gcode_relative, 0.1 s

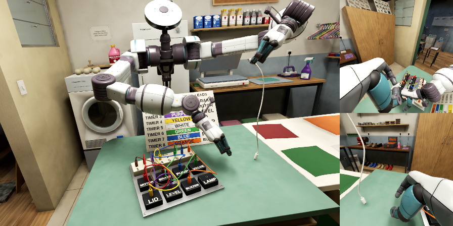R 760 172 81, 0 50 -86, 100 -1 -1, 17, tips 21 32 153, 23 84 155, 9 54 93. L 743 270 441, -28 -48 -83, -86 50 0, 0, tips 24 -43 133, 27 -70 135, 9 -56 79. Base. Camera 1442 -127 536, -93 8 -35, 11 99 -7

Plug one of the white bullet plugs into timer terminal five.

T1 G91 G1 X2.0 Y6.5 Z-1.6 A-0.5 B0.5 C2.0 S17.1
T2 G91 G1 X0.0 Y0.0 Z0.0 A0.0 B0.0 C0.0 S0.3
